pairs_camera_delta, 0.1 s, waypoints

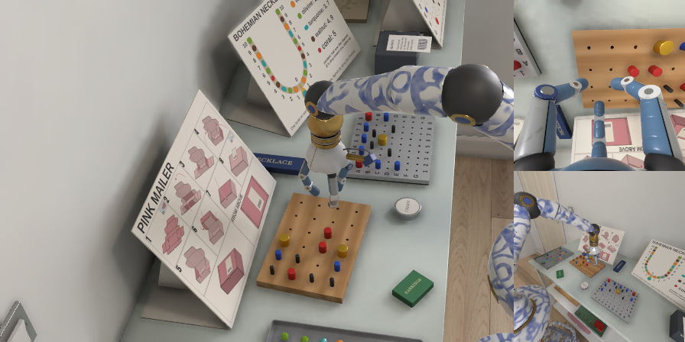R 154 46 1584, 10 73 68, -76 50 -42, 40, tips 0 -27 147, 24 14 147, -24 14 146. Camera 2017, -10 -73 -67

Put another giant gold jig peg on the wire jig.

position x=-23 y=+14 z=-11 rotation rx=-0.2 ry=-2.3 rz=-1.1 grip=+1 thumb thumb_x=+0 thumb_y=+0 thumb_z=+0 index index_x=+0 index_y=+0 index_z=+0 middle middle_x=-1 middle_y=+1 middle_z=+0
